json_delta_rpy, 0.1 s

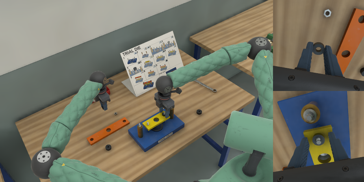R 615 12 109, 0 0 -100, -98 -17 0, 40. L 829 289 99, 0 0 -100, -98 -18 0, 23. Base. Camera -199 479 1147, 68 -27 -68, -42 -91 -7

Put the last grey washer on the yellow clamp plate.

{"right": {"position": {"x": 0.8, "y": -0.2, "z": 11.8}}, "left": {"position": {"x": -10.7, "y": -7.3, "z": 4.9}, "grip": 0.00}}
